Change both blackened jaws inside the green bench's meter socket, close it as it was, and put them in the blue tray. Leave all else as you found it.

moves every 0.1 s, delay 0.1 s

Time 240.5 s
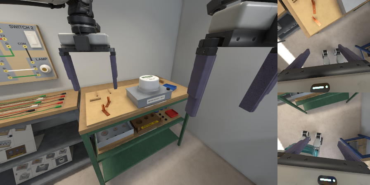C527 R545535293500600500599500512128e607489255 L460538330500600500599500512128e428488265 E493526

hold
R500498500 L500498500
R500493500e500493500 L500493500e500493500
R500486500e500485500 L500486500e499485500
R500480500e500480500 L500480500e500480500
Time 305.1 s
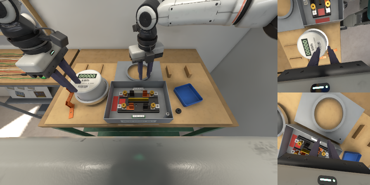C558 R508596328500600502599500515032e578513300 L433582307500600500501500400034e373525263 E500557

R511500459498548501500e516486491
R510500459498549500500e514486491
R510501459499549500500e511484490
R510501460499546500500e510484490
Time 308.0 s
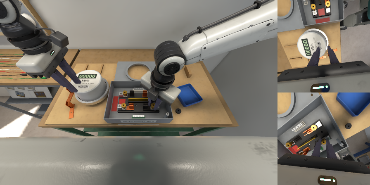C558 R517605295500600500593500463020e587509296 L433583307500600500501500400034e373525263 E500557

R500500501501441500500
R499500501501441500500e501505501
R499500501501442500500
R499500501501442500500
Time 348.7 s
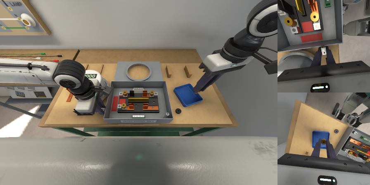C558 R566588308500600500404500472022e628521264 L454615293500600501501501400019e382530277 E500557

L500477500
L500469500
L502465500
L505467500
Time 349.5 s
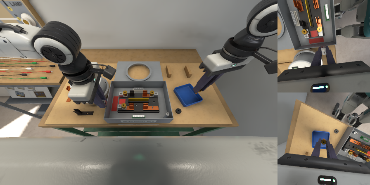C558 R566588308500600500404500472022e628521264 L466595294499600501501501400019e392518285 E500557

L555500501
L556500501
L555500501
L554500502e552498516
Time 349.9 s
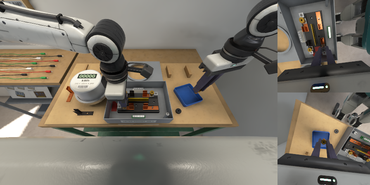C558 R566588308500600500404500472022e628521264 L490595295499600500501500400019e416517297 E500557

L554500502e552499512
L554501502e551501508
L551503501e548502504
L545507501
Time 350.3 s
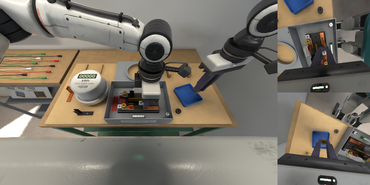C558 R566588308500600500404500472022e628521264 L513595295499600500501500400019e440517301 E500557

L531513502
L517519502
L507516501
L502509501500500499500
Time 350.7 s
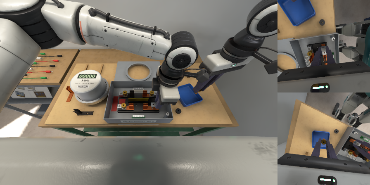C558 R566588308500600500404500472022e628521264 L522602296499600500501500400019e449521302 E500557

L499505500
hold
hold
hold
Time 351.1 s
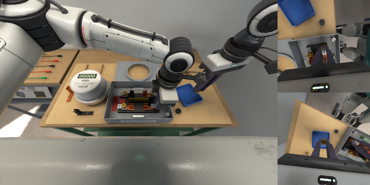C558 R566588308500600500404500472022e628521264 L522603296500600500501500400019e448522302 E500557

L500502501
L500504501
L499507500
L499508500
L500507500
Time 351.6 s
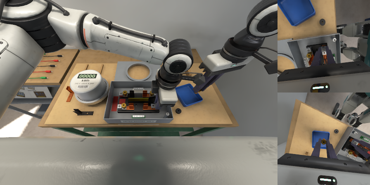C558 R566588308500600500404500472022e628521264 L522605296500600500501500400019e448523302 E500557

L500504500
hold
hold
L500500500
hold
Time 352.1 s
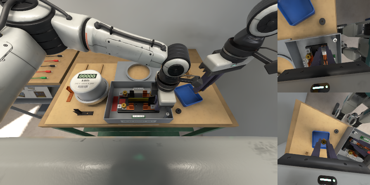C558 R566588308500600500404500472022e628521264 L522607296500600500501500400019e449524302 E500557

hold
L500501500
L500503500
L500505500
L500505500
L500505500
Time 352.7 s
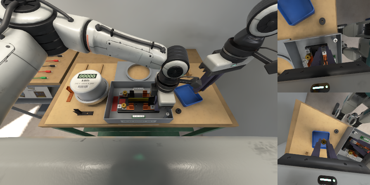C558 R566588308500600500404500472022e628521264 L522609296500600500501500400019e449525302 E500557

L500504499500500500515
hold
hold
hold
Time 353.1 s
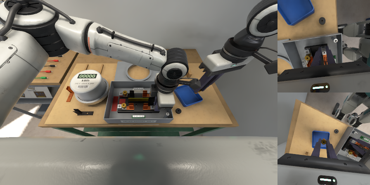C558 R566588308500600500404500472022e628521264 L522609296500600500501500400033e449525303 E500557

hold
L500500500
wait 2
L500495500
L500488500
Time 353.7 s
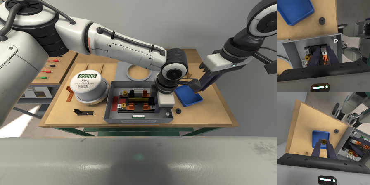C558 R566588308500600500404500472022e628521264 L522608296500600500501500400034e449525302 E500557

L500479500e498485498
R499500500500499500500 L497473501
R492500498500496500500 L489472502
R482501496500491500500 L478476503
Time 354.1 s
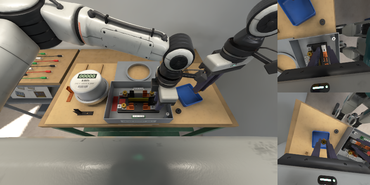C558 R565588308500600500405500469022e627520265 L520598296500600500501500400034e446519302 E500557

R468502493500484499500e486492521 L464483505
R457502490500477500500e477488529 L454488506
R450502488500474500500e470488534 L449490507
R447502487500473501500e466491535 L448491507
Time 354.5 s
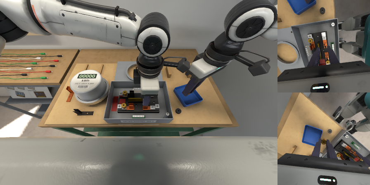C558 R548590304501600500419501442022e618516277 L502592298501600501501501400034e427516300 E500557

R446503487499472501500e461492535 L448491507
R447503487499473501500 L448491507
R451505489500475501500 L447491507
R457508490501478501500 L447491507e452500474
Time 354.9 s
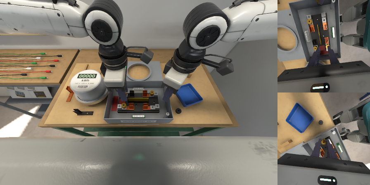C558 R526591298501600500449500414022e600513291 L479588301501600500501500400034e404516292 E500557

R471514493500484501500 L448491507e456500471
R484517496500491501500 L448492507e459503469
R494514499 L449493507
R499509499 L449494507
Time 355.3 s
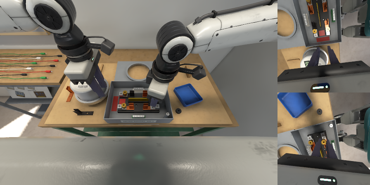C558 R517597296500600500463500407022e591516297 L456584304501600500501500400034e385518278 E500557

L449495507
R501502500 L453496506
L465497505
R500500501500500499500 L477499503
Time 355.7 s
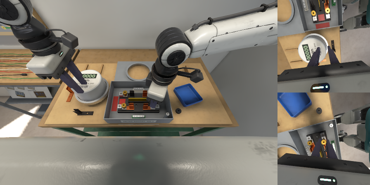C558 R517599295500600500463500407022e591517297 L436582306501600500501500400034e374522264 E500557

L489500502
hold
hold
hold
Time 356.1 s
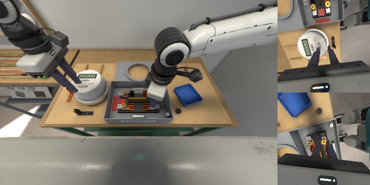C558 R517599296500600500463500407022e590517297 L433582307500600500501500400034e373523263 E500557

R500502499
R500504499
R500507500
R500509500
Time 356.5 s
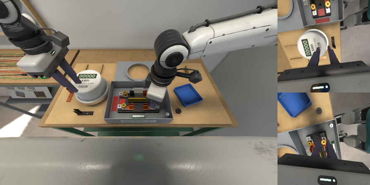C558 R517600296500600500463500407022e590518297 L434582307500600500501500400034e373523263 E500557

R500509500
R500508500
R500506500
R500504500
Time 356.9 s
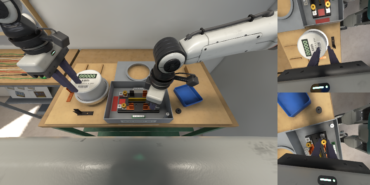C558 R517604295501600500463500407022e590520298 L434582307500600500501500400034e373523263 E500557

hold
L500500500
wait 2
R500502500500524501500e500497499
R500502500500549501500
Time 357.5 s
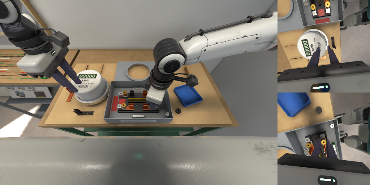C558 R517604296500600500451500413021e590519298 L434582307500600500501500400034e373523263 E500557

R499502500500558500500e499496500
R499502500500559500500
R499502500500559501500e500495499
R499502500500559501500
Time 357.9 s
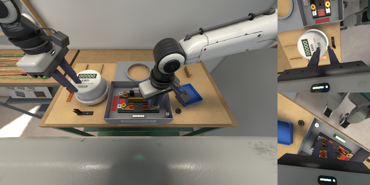C558 R517604296500600500400500492021e589517298 L434582307500600500501500400034e373523263 E500557

R499502500500559501500
R499502500500560501500e499495499
R499502500500560501500
R499502500500559501500
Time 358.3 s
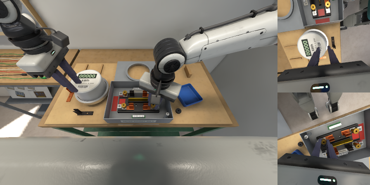C558 R517604296501600500423500564021e589515297 L434582307500600500501500400034e373523263 E500557

R499502500500559501500e498494499
R499502500500556501500
R499502500500541501500
R499502500500524501510
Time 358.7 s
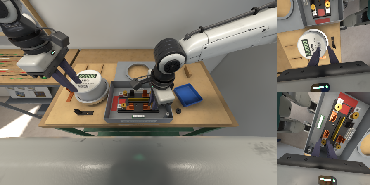C558 R517604296500600500489500599021e589513297 L434582307500600500501500400034e373523263 E500557

R499502500500511500503
R497502501500504500500
R489502503
R483502504
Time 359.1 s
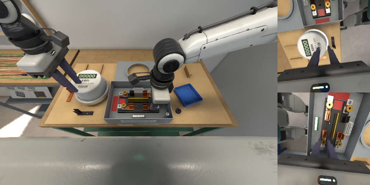C558 R514604296501600499499501600025e586513298 L434582307500600500501500400034e373523263 E500557

R487500499
R498499493
R518500493e518494492
R533500498
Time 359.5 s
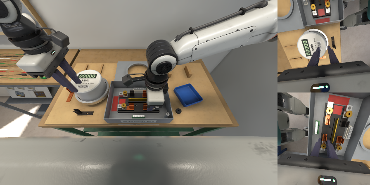C558 R515604295500600501499499600025e587513297 L434582307500600500501500400034e373523263 E500557

R527500502
R508500506
R483500508
R468500503
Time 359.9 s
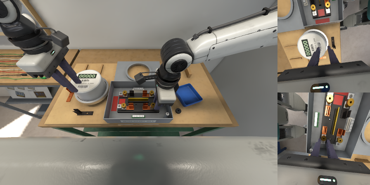C558 R517604296501600499498501600025e590513296 L434582307500600500501500400034e373523263 E500557

R473500499
R491500494
R517500493
R533500498e534497486
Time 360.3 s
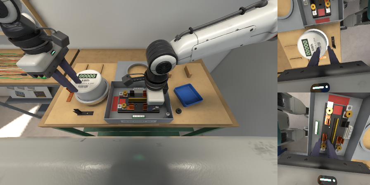C558 R515604295500600500499500600025e587513297 L434582307500600500501500400034e373522263 E500557

R528500502
R508500507
R483500507
R467500502
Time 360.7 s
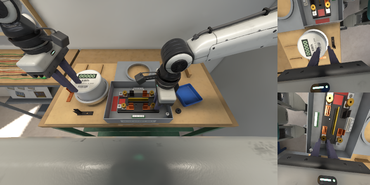C558 R519604296500600499498501600025e590513296 L434582307500600500501500400034e373523263 E500557

R472500499
R492500494
R517500492
R532500498
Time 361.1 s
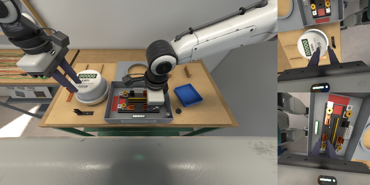C558 R515604295500600501499499600025e587513297 L434582307500600500501500400034e373523263 E500557

R527501502e526499489
R509500507
R483499508
R467500502
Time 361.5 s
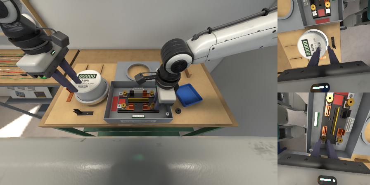C558 R519605296500600499498501600025e590513296 L434582307500600500501500400034e373523263 E500557

R473500499
R492500494
R517500492
R532500498e534496486
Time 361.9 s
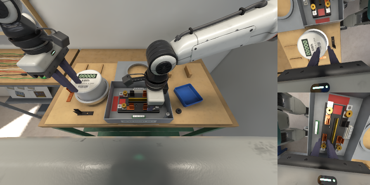C558 R515604295500600500499500600025e587513297 L434582307500600500501500400034e373523263 E500557

R527501502e525498489
R508500506
R483500507
R467500503
